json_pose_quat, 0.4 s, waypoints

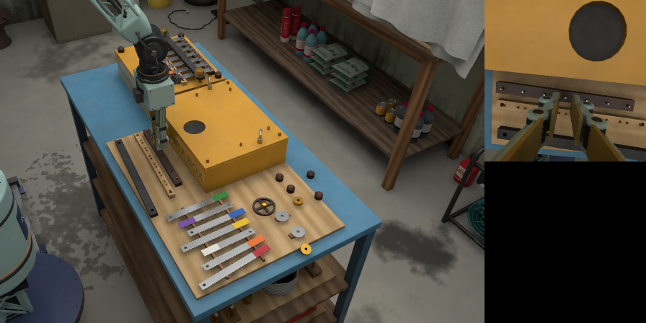R 600 -109 88, 0 0 -100, -4 -100 0, 20. Base. Camera 206 -1215 1072, 39 62 -68, 86 -51 3
{"arm": {"position": [0.600, -0.109, 0.088], "rotation": [0.002, -1.000, 0.019, 0.002], "gripper": 0.020}, "base": [0.000, 0.000, 0.000]}

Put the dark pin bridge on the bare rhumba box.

{"arm": {"position": [0.600, -0.109, 0.051], "rotation": [0.001, -1.000, 0.019, -0.001]}}
